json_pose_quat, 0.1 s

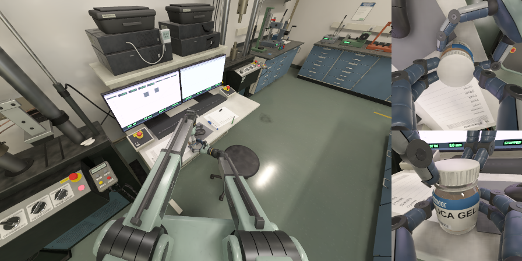R 675 65 40, 49 86 -15, 87 -50 0, 57, tips 0 -37 146, 12 37 146, -12 37 146. L 677 69 95, 0 0 -100, -97 -25 0, 47, tips 0 32 145, 12 -32 146, -12 -33 146. Camera 40 4 857, 69 4 -72, 6 -100 0
{"right": {"position": [0.675, 0.065, 0.040], "rotation": [0.326, -0.656, -0.380, -0.565], "gripper": 0.057, "thumb": [0.000, -0.037, 0.146], "index": [0.012, 0.037, 0.146], "middle": [-0.012, 0.037, 0.146]}, "left": {"position": [0.677, 0.069, 0.095], "rotation": [0.002, -0.792, 0.611, -0.001], "gripper": 0.047, "thumb": [0.000, 0.032, 0.145], "index": [0.012, -0.032, 0.146], "middle": [-0.012, -0.033, 0.146]}}

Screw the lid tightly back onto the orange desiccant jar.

{"right": {"rotation": [0.326, -0.656, -0.381, -0.565], "gripper": 0.042, "thumb": [0.000, -0.010, 0.139], "index": [0.012, 0.016, 0.142], "middle": [-0.012, 0.016, 0.142]}, "left": {"position": [0.677, 0.070, 0.093], "rotation": [0.001, -0.592, 0.806, -0.001], "gripper": 0.032, "thumb": [0.000, 0.007, 0.137], "index": [0.012, -0.011, 0.141], "middle": [-0.012, -0.011, 0.141]}}
